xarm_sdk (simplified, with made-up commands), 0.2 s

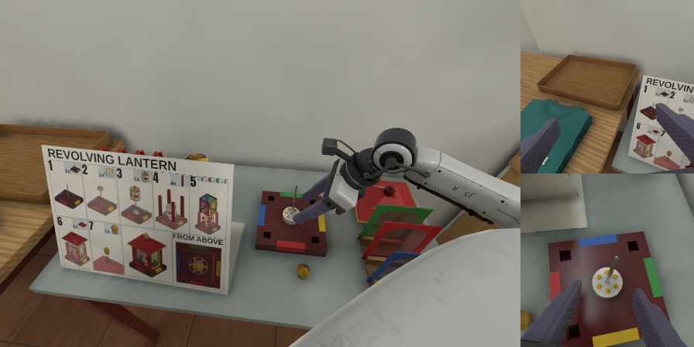R 391 -317 92, 40 28 -87, 58 -82 0, 68. L 470 333 411, 83 -17 -53, -18 -98 4, 128. Base. Head -30 44. Camera 141 -42 555, 62 -36 -69, -51 -86 0
right.set_servo_cartesian([390.8, -317.4, 92.2, 179.9, -29.4, 35.1])
right.set_gripper_position(452)
left.set_servo_cartesian([469.6, 333.1, 411.1, 176.0, -58.0, -6.9])
left.set_gripper_position(850)
base.move(0.0, 0.0, 0.0)
head.move(-30.5, 44.0)

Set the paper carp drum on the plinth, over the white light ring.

right.set_servo_cartesian([390.4, -316.0, 110.2, 179.9, -29.3, 35.1])
left.set_servo_cartesian([469.5, 333.2, 411.1, 176.0, -58.0, -6.9])
base.move(-0.1, 0.0, 0.0)
head.move(-30.3, 44.0)
